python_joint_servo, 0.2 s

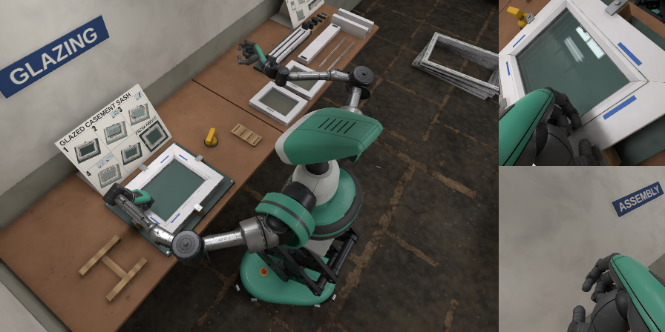R joints -30 101 49 125 11 -51 153, 604 -299 396, 88 42 -22, 48 -80 37, 11, tips 17 29 107, 17 66 108, 6 44 74, -10 40 66, -21 39 59. L joints 89 53 -79 58 105 -88 -87, 567 389 61, 1 26 -96, 3 96 26, 8, tips 18 -29 106, 19 -61 103, 7 -43 74, -10 -40 66, -21 -39 60. Torso joints 204. Base. Camera -43 623 1263, 27 -47 -84, -82 -57 5
right.servo_j([-0.520, 1.764, 0.863, 2.177, 0.193, -0.891, 2.672])
right.gripper.move(0.011)
right.move_thumb(0.017, 0.029, 0.107)
right.move_index(0.017, 0.066, 0.108)
right.move_middle(0.006, 0.044, 0.074)
right.move_ring(-0.010, 0.040, 0.066)
right.move_little(-0.021, 0.039, 0.059)
left.servo_j([1.552, 0.926, -1.370, 1.019, 1.828, -1.533, -1.526])
left.gripper.move(0.008)
left.move_thumb(0.018, -0.029, 0.106)
left.move_index(0.019, -0.061, 0.103)
left.move_middle(0.007, -0.043, 0.074)
left.move_ring(-0.010, -0.040, 0.066)
left.move_little(-0.021, -0.039, 0.060)
torso.move(0.204)
base.move(0.000, 0.000, 0.000)

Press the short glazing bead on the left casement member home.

right.servo_j([-0.523, 1.779, 0.865, 2.171, 0.196, -0.895, 2.678])
right.move_thumb(0.017, 0.028, 0.106)
right.move_ring(-0.010, 0.041, 0.065)
right.move_little(-0.021, 0.039, 0.060)
left.servo_j([1.531, 0.916, -1.375, 0.995, 1.822, -1.518, -1.546])
left.gripper.move(0.011)
left.move_thumb(0.018, -0.030, 0.106)
left.move_index(0.017, -0.066, 0.108)
left.move_middle(0.007, -0.044, 0.073)
